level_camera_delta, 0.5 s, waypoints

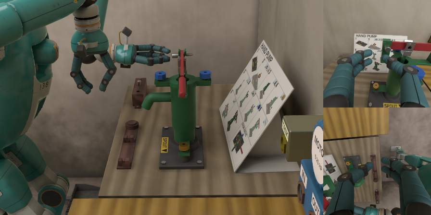R -186 462 1091, 1 100 0, -100 1 7, 18, tips 0 -18 146, 12 17 147, -12 17 146. L -12 488 1354, 99 10 -2, -2 0 -100, 21, tips 0 20 145, 12 -19 147, -12 -19 147. Base. Camera 757, -2 44 90, 100 4 0

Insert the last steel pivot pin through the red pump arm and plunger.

R500500500500500500499t500499500i500500500m500500499 L501568643503500571501t500500500i500501500m500500500 B500500500
